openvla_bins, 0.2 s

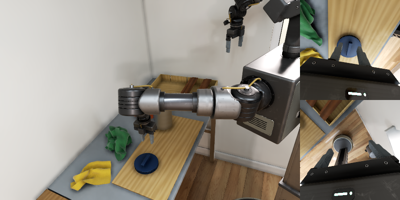R 509 -318 1359, 12 83 54, 78 -42 47, 110. L -14 213 1195, 12 83 55, 88 17 -45, 44. Base. Camera 961, -12 -83 -54

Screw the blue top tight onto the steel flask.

128 128 128 128 128 128 255 123 151 118 128 124 125 103 128 128 128
